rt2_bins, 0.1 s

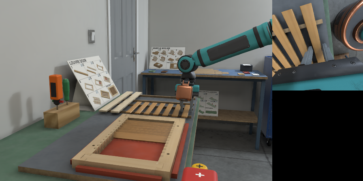R 515 -218 40, 0 0 -100, -98 19 0, 33. Camera 662 1038 387, 8 -98 -20, -100 -8 0

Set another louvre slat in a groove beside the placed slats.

0 128 128 129 128 128 128 255
